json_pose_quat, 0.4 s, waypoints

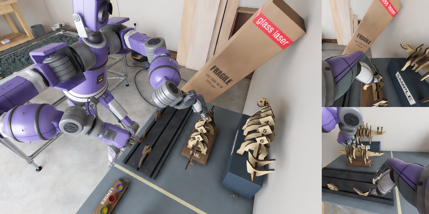R 450 -224 103, 3 58 -81, 100 -4 0, 15, tips 15 26 125, 15 68 126, 6 43 74, -10 40 66. L 670 -17 147, 64 6 -76, 16 -99 5, 0, tips 15 -37 125, 16 -54 126, 6 -43 68, -10 -41 61. Base. Camera 759 -493 640, -39 60 -70, 85 52 -2
{"right": {"position": [0.450, -0.224, 0.103], "rotation": [0.211, -0.688, -0.658, -0.221], "gripper": 0.015, "thumb": [0.015, 0.026, 0.125], "index": [0.015, 0.068, 0.126], "middle": [0.006, 0.043, 0.074], "ring": [-0.010, 0.040, 0.066]}, "left": {"position": [0.670, -0.017, 0.147], "rotation": [0.001, -0.935, -0.083, -0.345], "gripper": 0.000, "thumb": [0.015, -0.037, 0.125], "index": [0.016, -0.054, 0.126], "middle": [0.006, -0.043, 0.068], "ring": [-0.010, -0.041, 0.061]}, "base": [0.000, 0.000, 0.000]}

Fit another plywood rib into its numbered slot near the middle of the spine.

{"right": {"position": [0.449, -0.210, 0.088], "middle": [0.006, 0.044, 0.073]}, "left": {"position": [0.669, -0.016, 0.146], "rotation": [0.002, -0.932, -0.082, -0.354], "thumb": [0.014, -0.037, 0.125], "middle": [0.006, -0.043, 0.069]}}
